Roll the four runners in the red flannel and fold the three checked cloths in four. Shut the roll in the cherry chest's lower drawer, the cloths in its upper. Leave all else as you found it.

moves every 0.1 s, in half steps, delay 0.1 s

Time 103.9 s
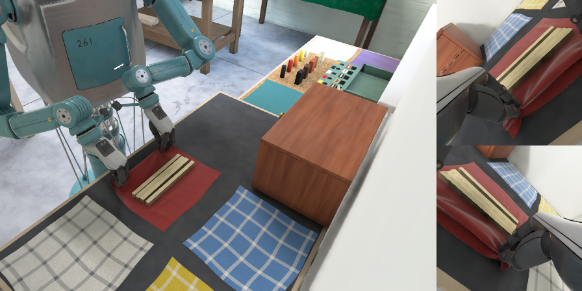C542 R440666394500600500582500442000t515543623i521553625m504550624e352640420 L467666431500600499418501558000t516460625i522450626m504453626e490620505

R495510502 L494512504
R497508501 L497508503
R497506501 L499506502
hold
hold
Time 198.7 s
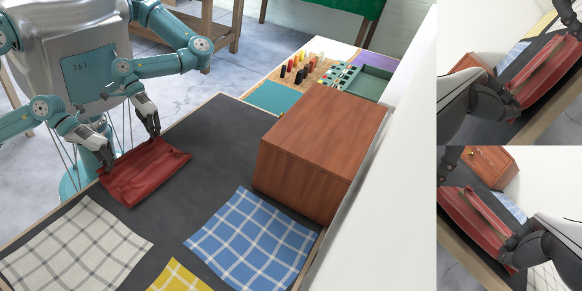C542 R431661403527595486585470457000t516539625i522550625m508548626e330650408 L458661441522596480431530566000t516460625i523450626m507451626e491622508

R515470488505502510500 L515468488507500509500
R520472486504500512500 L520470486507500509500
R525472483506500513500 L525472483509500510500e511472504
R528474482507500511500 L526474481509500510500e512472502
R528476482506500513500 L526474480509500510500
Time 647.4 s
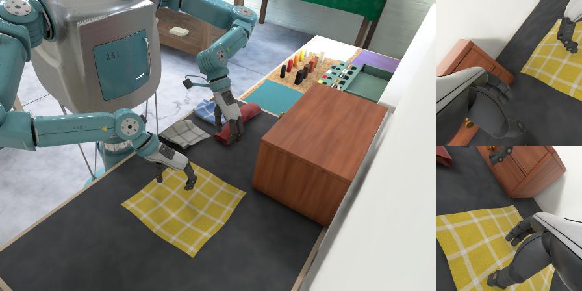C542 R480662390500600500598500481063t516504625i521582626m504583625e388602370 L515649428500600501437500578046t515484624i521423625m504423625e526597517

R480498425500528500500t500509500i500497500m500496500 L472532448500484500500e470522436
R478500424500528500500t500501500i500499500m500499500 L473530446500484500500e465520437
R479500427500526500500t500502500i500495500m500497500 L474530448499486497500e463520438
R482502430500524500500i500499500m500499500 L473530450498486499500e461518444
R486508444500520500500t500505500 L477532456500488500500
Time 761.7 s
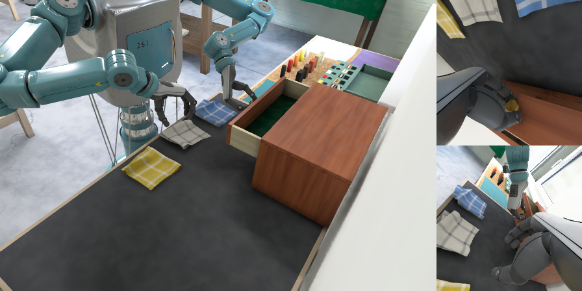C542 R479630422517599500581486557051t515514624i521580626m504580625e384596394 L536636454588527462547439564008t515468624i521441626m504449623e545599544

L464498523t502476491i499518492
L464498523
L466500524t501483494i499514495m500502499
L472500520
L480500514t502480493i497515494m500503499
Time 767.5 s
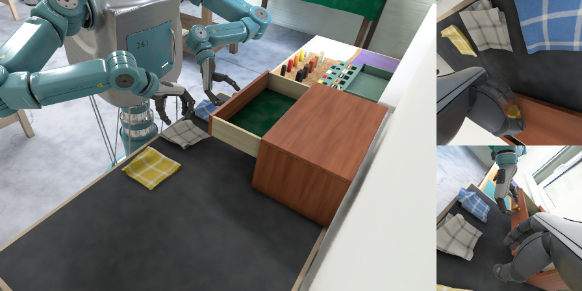C542 R479632426518598501578485561040t515519624i521574626m504574625e383597394 L520637465588527462547439564040t515480624i521426625m504425625e543605543

R497522544501490498500t500504500i500496500m500498500 L485508512507482515500t500495500i500504500m500502500
R498524548503490499500t500500501i500501500 L490514509507478522500t500502500i499500500
R497524550503490497500t500504500i500498500 L493516508508476524500i500499500
R499524551503490497500t500499500i500502500 L495514509510474525500i500499500
R499524551503490497500t500499500i500501500 L495514509510474525500
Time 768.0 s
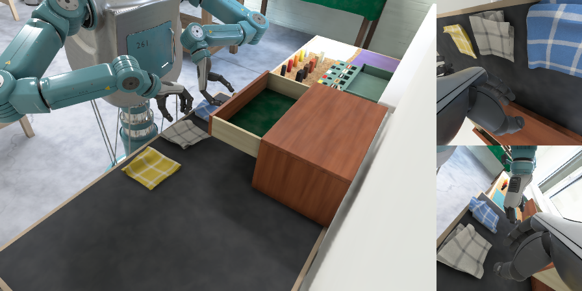C542 R478638438520598504572482567034t515522624i521571625m504572625e385601395 L516640470588543478545442568035t515478624i521428625m504427625e540609539

R500524549503490497500 L495516509508474526500
R500524549503490499500 L495516509508474526500
R502524549503490499500 L495516507510478527500
R508522549503492499500 L495516502508484531500
R512522549503494497500 L496516501505488534500
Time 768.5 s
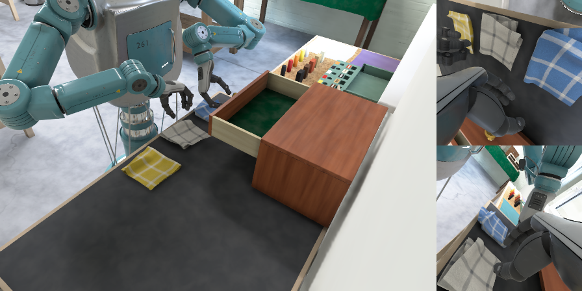C542 R478645452521597508565479573035t515522624i521572625m504572625e390608397 L514645473577564502542446573036t515479624i521428625m504428625e537613537

R514520550501494496500 L496516501503490535500
R516520550501494496500 L494516500503492535500
R517520548503494499500 L494518500504492537500
R518522546503494499500 L496518499504492537500
R517522548503494497500 L496520499503492535500
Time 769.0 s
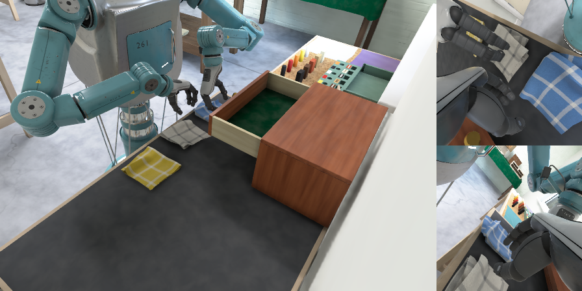C542 R482650465523597512560477576036t515522624i521572625m504572625e399617401 L512650473552585512551458575036t515479624i521428625m504428625e537617542

R519522549503494497500 L494520498501492532500
R520522545 L493522495501494526500
R520524539500496500500 L494524494502496520500
R520526535 L494526494503496516500
R520526533500498500500 L494526494502496513500
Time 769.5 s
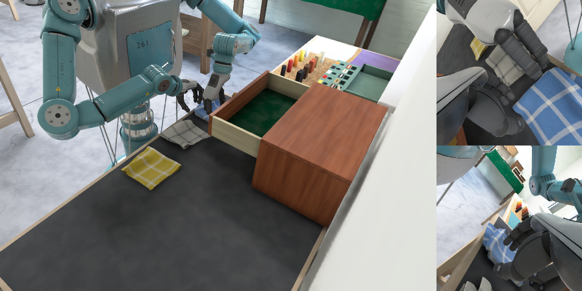C542 R487656477524596514556475579036t515522624i521572625m504572625e408625407 L509656472527595516556471578036t515479624i521428625m504428625e535621546

R517520525 L494518492499498508500
R511512517 L496512494500498506500
hold
R501502503
hold
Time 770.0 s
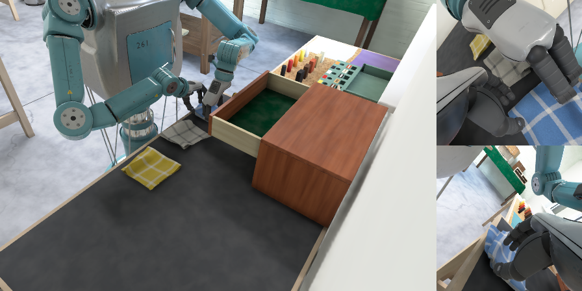C542 R491661483523596515555475579036t515522624i521572625m504572625e413629411 L508661471519597518556474579036t515479624i521428625m504428625e534623546

hold
Rt500503500i500497500m500497500 L500502500t500498500i500503500m500502500
R500504500497500501500t500502500i500499500m500499500 L500506500497500501500t500496500i500505500m500504500
R500508500497500503500t500507499i500496500m500498500 L500510500494502504500m500504500
R502510501495500502500t500503500m500497500 L502512501492502506500t500501500i500501500m500499500
R502512501495500502500t500504499m500498499 L500514500492500506500t500497500i500502500m500501500
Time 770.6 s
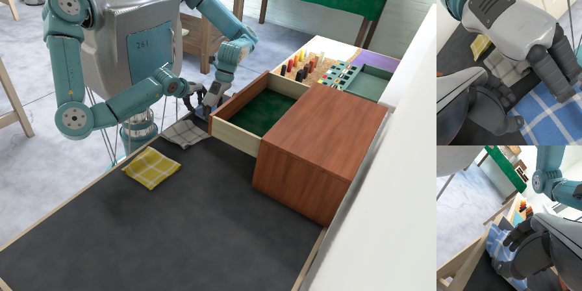C542 R491662483522597513556477580029t515526624i521569625m504570625e413630412 L508662471517597515557478579029t515475624i521432625m504431625e533624548

R502512501494500504500t500500501m500498500 L500514500492500506500t500499500i500501500m500502500
R500512500494500504500t500502500i500498500 L500512500492500506500i500502500m500501500
R500512500495500502500t501507499i500495499m500498500 L499512502494500504500t500494499i500504499m500502500
R502510501497502503500t500499500i499500500m500499500 L500512500495500502500t500500501i500501500m499500500
R502510501497502503500i500502500 L502510501497500503500t500496499i500502499m500502499
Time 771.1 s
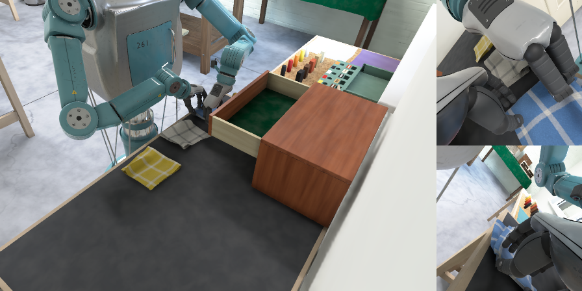C542 R491665483519598508556482581020t516531624i521565625m504567625e415630413 L507666471513599509558485580023t515472624i521436625m504432625e532626553

R500508500 L502508501497500503500t500502500i500497500m500500501
R500506500497500501500 Lt500501500
Li500497501m500499501
hold
Lm500500499
hold
L500502500
R500502500 L500504500
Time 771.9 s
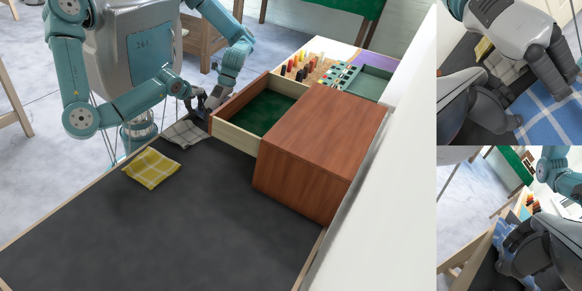C542 R491667483518598506557485581025t515527624i521568625m504567625e416631414 L508667471511599507558488580026t515474624i521432625m504433625e532627554

R500504500 L500506500
R500506500
L500504500
R500504500
hold
L501504503
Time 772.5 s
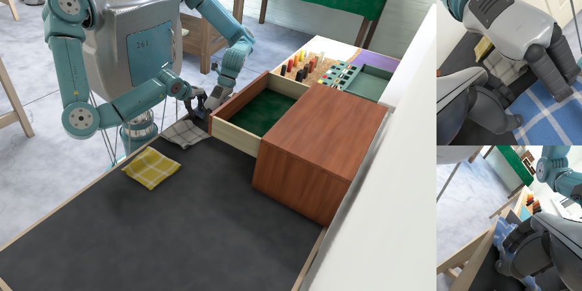C542 R491667483518598506557485581025t515527624i521568625m504567625e416631414 L507668471511599506558488580026t515474624i521433625m504433625e532627554

Rt500499500
R502504501
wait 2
R500504500499500502500 L501504503497500501500i500499500
R502504501496500505500 L501504503494502504500
R502504501494500506500 L503504503494502506500
R502504501494500504500 L501504503494500506500
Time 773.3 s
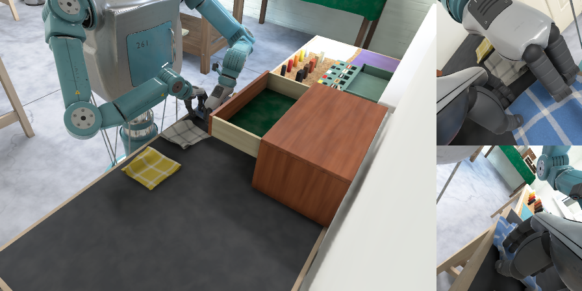C542 R491668483516599504558487581026t515526624i521568625m504567625e417631414 L508668471509600503559492580026t515474624i521433625m504433625e532627556

R500504500497500503500
Rt500499501 L500502500
R500502500 Li501498501
hold
Rt500502500i500498500m500498500 Lt500498500i500501500m500502500
Rt500506500i500496500m500496500 Lt500496500i500505500m500504500
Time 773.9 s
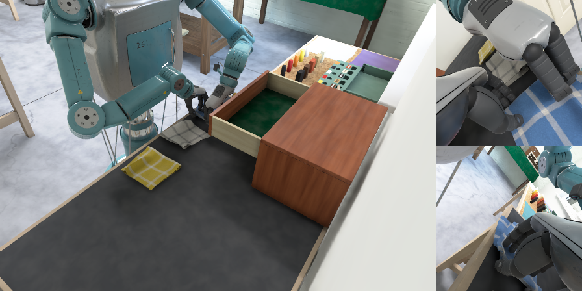C542 R491668483514599502558490581025t515527625i521567625m504567625e419631414 L508668471507600501559495581025t515473624i521433625m504433625e531628558

Rm500495500 Lm500504500
Rt500506499i500496500m500495500 Lt500496500i500505500m500504500
Rt500506499i500496500m500495500 L500502500t500497500i500506500m500504500
Rt500505500i500496500m500495500 Lt500497500i500506500m500504500
Ri500495500m500495500 Lt500496500i500506500m500504500
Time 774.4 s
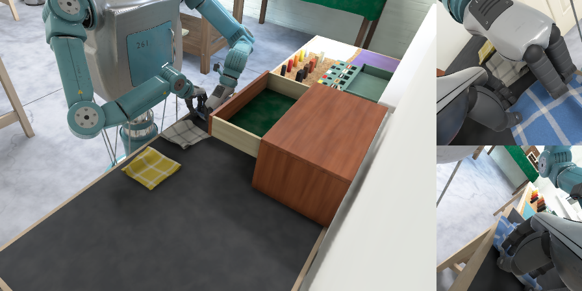C542 R491668483514599502558490581012t515534624i521562625m504559625e419631414 L508668471507600501559495581014t515469624i521440626m504439625e531628558

Rt500504500i500495500m500495500 Lt500496500i500506499m500504500
R502502501t500506500i500494500m500495500 Lt500496500i500507499m500505500
Rt500507500i500494500m500494500 Lt500495500i500506500m500505500
Rt501503499i500493499m500494499 Lt500495500i500506500m500505500
Ri500492499m500492499 Lt500494500i499507498m500505500
